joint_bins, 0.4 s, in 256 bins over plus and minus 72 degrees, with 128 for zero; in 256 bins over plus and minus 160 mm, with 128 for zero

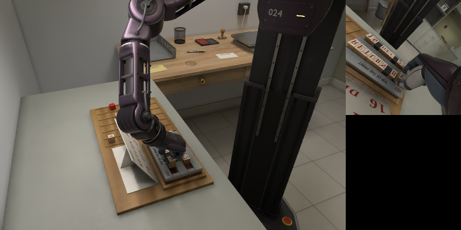R joints 72 29 -122 62 -47 66 49, 420 -163 74, 0 0 -100, -82 58 0, 7, tips 14 26 105, 14 53 105, 6 38 53, -9 36 47, -18 35 43. Torso joints 821. Base. Camera 874 130 591, -70 -44 -56, -54 84 0

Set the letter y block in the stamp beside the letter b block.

125 128 129 125 128 127 125 0 128 128 128 128 128 128 128 128 128 128 128 128 128 128 128 128 128 128 128
